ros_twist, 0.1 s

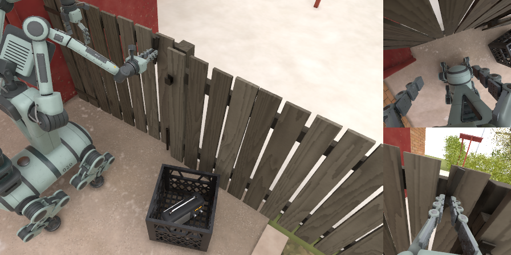R 604 -309 841, 97 15 -17, 15 -99 0, 14. L 474 63 830, 0 0 -100, 0 -100 0, 116. Camera -234 -1084 1663, 54 33 -77, 57 -82 5

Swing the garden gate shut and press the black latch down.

right_twist: {linear: {x: -0.125, y: 0.008, z: 0.000}, angular: {x: 0.00, y: 0.00, z: 0.00}}
right_gripper: {position: 0.000}
left_twist: {linear: {x: 0.000, y: 0.000, z: 0.000}, angular: {x: 0.00, y: 0.00, z: 0.00}}
left_gripper: {position: 0.116}
